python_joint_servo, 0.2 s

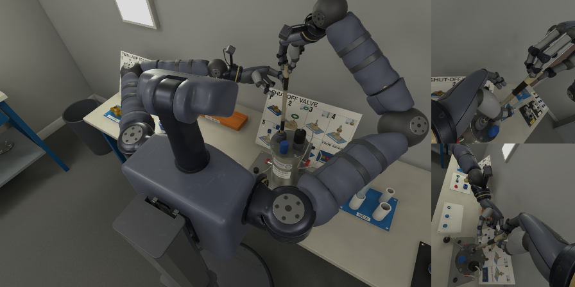R joints 102 29 -56 94 96 -93 14, 486 -52 581, 0 0 -100, 56 83 0, 10, tips 16 39 124, 23 64 125, 6 65 125, -10 42 56, -22 42 51. L joints 100 49 -96 114 107 -15 66, 496 -19 489, -26 -90 -34, -96 28 -1, 53, tips 15 -13 124, 24 -81 125, 7 -81 125, -10 -40 66, -22 -39 60. Torso joints 766. Base. Camera -184 -274 1034, 51 43 -75, 53 -84 -12
right.servo_j([1.787, 0.514, -0.978, 1.647, 1.682, -1.617, 0.249])
right.gripper.move(0.010)
right.move_thumb(0.016, 0.039, 0.124)
right.move_index(0.023, 0.064, 0.125)
right.move_middle(0.006, 0.065, 0.125)
right.move_ring(-0.010, 0.042, 0.056)
right.move_little(-0.022, 0.042, 0.051)
left.servo_j([1.743, 0.862, -1.669, 1.997, 1.869, -0.260, 1.158])
left.gripper.move(0.053)
left.move_thumb(0.015, -0.013, 0.124)
left.move_index(0.024, -0.081, 0.125)
left.move_middle(0.007, -0.081, 0.125)
left.move_ring(-0.010, -0.040, 0.066)
left.move_little(-0.022, -0.039, 0.060)
torso.move(0.766)
base.move(0.000, 0.000, 0.000)

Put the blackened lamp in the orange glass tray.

right.servo_j([1.836, 0.481, -0.965, 1.568, 1.711, -1.654, 0.210])
right.gripper.move(0.000)
right.move_thumb(0.017, 0.051, 0.120)
right.move_index(0.022, 0.058, 0.124)
right.move_middle(0.006, 0.058, 0.123)
right.move_little(-0.021, 0.042, 0.051)
left.servo_j([1.768, 0.853, -1.698, 2.001, 1.843, -0.243, 1.200])
left.move_middle(0.006, -0.082, 0.125)
left.move_little(-0.022, -0.040, 0.059)
